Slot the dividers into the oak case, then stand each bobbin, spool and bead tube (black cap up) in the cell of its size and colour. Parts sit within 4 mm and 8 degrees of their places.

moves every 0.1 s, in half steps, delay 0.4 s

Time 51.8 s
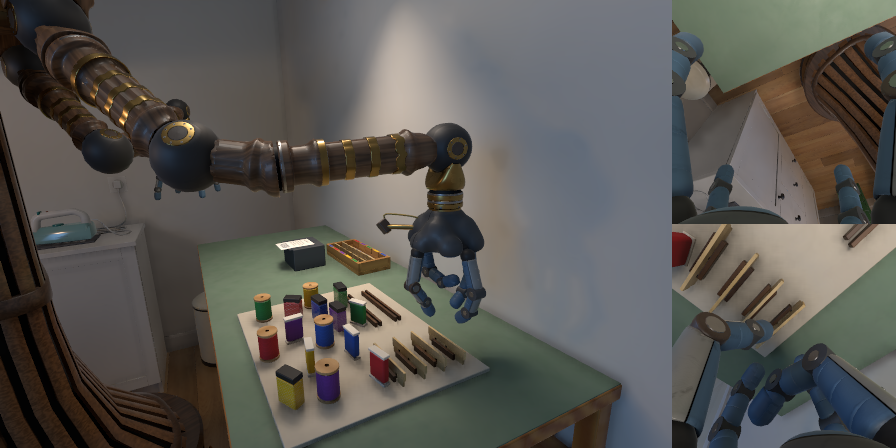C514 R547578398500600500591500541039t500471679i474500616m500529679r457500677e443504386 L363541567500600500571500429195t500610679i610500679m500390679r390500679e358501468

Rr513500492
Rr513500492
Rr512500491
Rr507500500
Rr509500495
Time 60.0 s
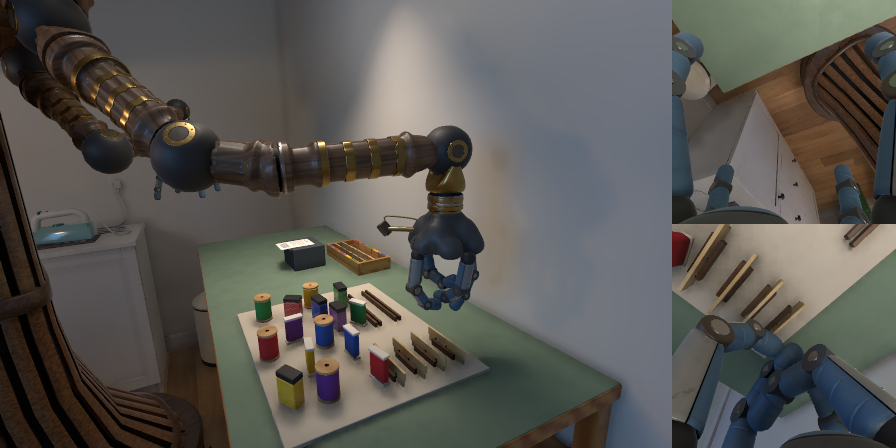C514 R547579398500600500591500541024t500484665i475500612m500527679r512500657e443504386 L362540567500600500571500429195t500610679i610500679m500390679r390500679e358501468

hold
R497500502500502500500
R497500502t500499501
R497500499t500499501
R497500499t500499502
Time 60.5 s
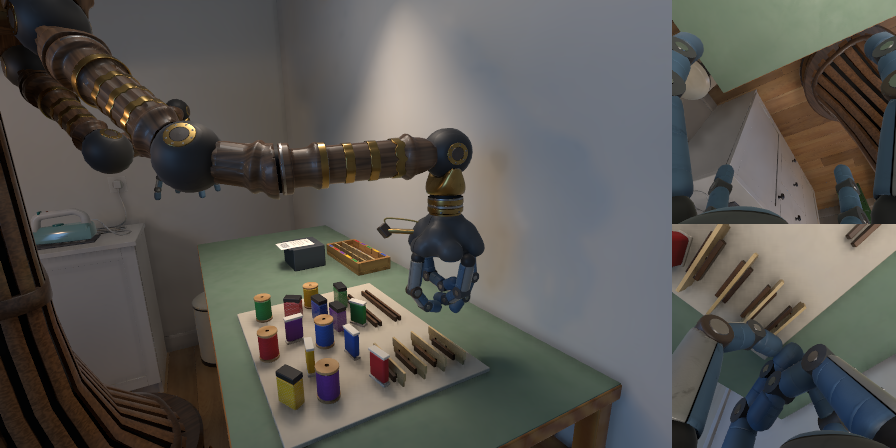C514 R547580398500600500591500541024t500484666i475500612m500527679r512500657e443505386 L362541567500600500571500429195t500610679i610500679m500390679r390500679e358501468

Rt500499502
Rt500499502
Rt500499502
Rt500499502
Rt500494502i502500510m500505500r492500508
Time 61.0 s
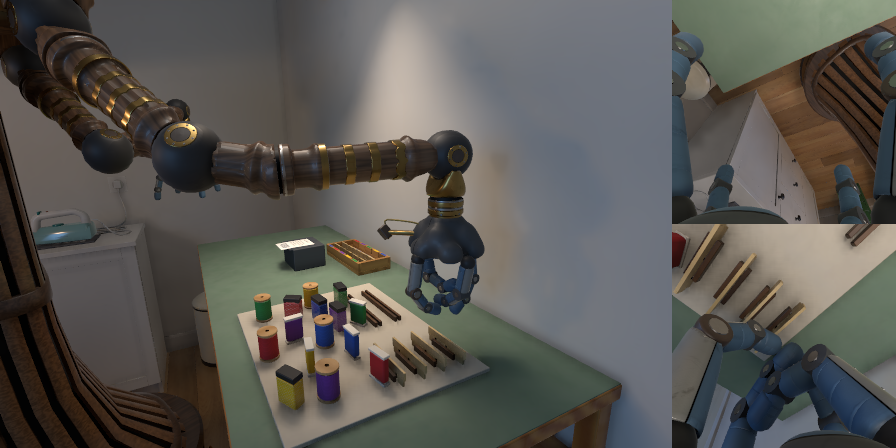C514 R547581398500600500591500541025t500483668i475500612m500527679r512500657e443505387 L363541567500600500571500429195t500610679i610500679m500390679r390500679e358501468

Ri505500513r489500509
Rt500495499i505500513r492500503
Ri506500513r488500508
Ri506500513r487500508
Rt500501498i507500512r486500509
Rt500502498i508500512r488500507
Rt500494506i508500512r488500505
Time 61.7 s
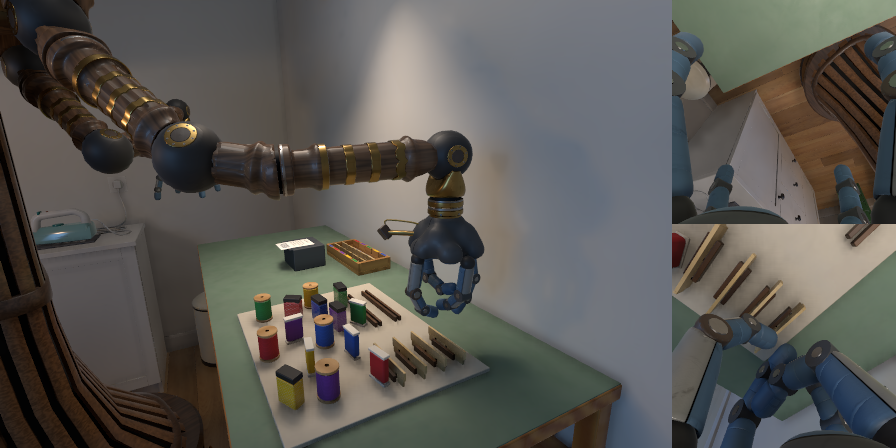C514 R547581398500600500591500541035t500476671i478500623m500532679r504500664e443505387 L363541567500600500571500429195t500610679i610500679m500390679r390500679e358501468

Rt500493509i509500512r488500505
Rt500493508i510500511r489500504
Rt500496504i510500511r489500504
Ri511500511r489500503
Ri511500510r489500502
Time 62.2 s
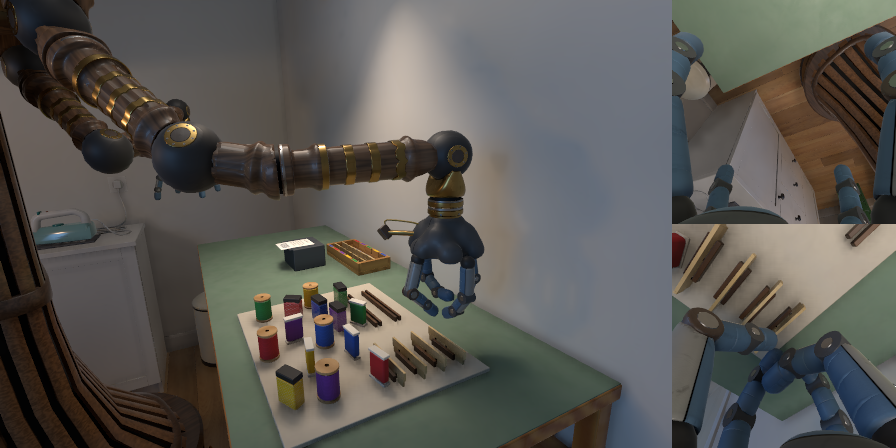C514 R547581398500600500591500541038t500474673i489500643m500532679r484500675e443505387 L362541567500600500571500429195t500610679i610500679m500390679r390500679e358501468

Ri512500510r489500502
Ri512500509r489500502
Ri513500509r488500502
Ri513500508r488500502
Ri514500508r488500501
